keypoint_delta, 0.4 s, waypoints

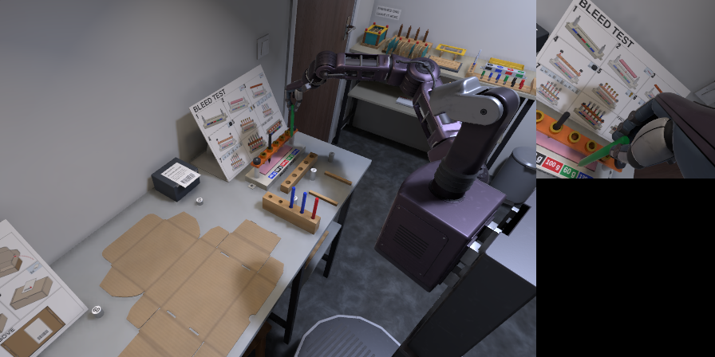R 102 584 977, 1 100 -1, -73 1 68, 3, tips 14 31 105, 20 47 106, 6 46 106, -8 35 50, -18 34 45. Base. Camera 843, 2 69 73, 100 -3 0

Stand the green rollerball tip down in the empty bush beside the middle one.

R501509514498500505505500499t501509497i499495499m500496498r500500500l500500500 B500500500
